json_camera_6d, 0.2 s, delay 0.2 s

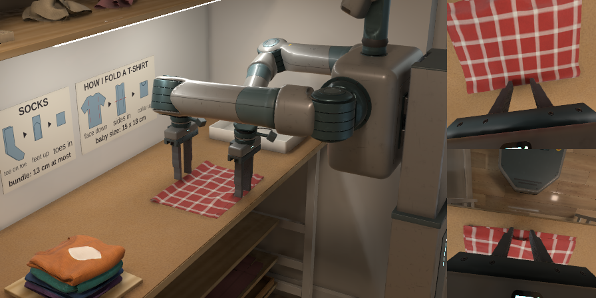R 61 128 2003, -3 92 39, -50 32 -80, 44. L -133 77 2102, 1 93 37, -50 33 -80, 47. Base. Camera 892, -1 -93 -37
{"right": {"position": [0.061, 0.128, 2.003], "rotation": [0.867, 0.218, -0.449, -0.498, 0.324, -0.804], "gripper": 0.044}, "left": {"position": [-0.133, 0.077, 2.102], "rotation": [0.864, 0.183, -0.468, -0.503, 0.326, -0.801], "gripper": 0.047}, "base": [0.000, 0.000, 0.000]}

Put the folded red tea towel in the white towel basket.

{"right": {"position": [0.060, 0.132, 2.005], "rotation": [0.866, 0.218, -0.449, -0.499, 0.324, -0.804], "gripper": 0.044}, "left": {"position": [-0.133, 0.088, 2.106], "rotation": [0.864, 0.183, -0.468, -0.503, 0.326, -0.801], "gripper": 0.047}, "base": [0.000, 0.000, 0.000]}
